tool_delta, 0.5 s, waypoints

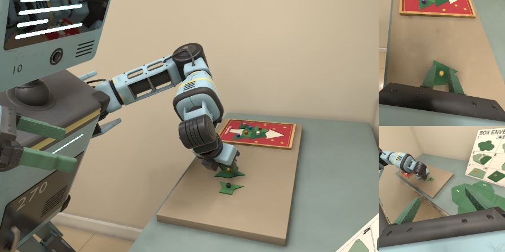R -215 225 484, 77 50 39, 43 3 -90, 110. L 85 480 843, 40 77 50, 79 -1 -62, 28. Base. Camera 522, -2 38 92, 100 5 0

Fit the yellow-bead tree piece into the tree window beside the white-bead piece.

L500500501500500500472 B500500500
